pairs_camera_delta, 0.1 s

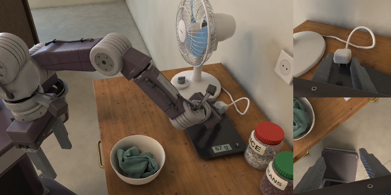R -199 136 610, 14 77 62, -20 64 -75, 71. L 248 33 958, 56 -6 83, 59 74 -34, 36. Camera 711, 0 -76 -65

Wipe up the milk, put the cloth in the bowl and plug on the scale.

R: position x=+0 y=+0 z=+0 | L: position x=+0 y=+0 z=-1 rotation rx=+13.0 ry=-1.2 rz=+16.8
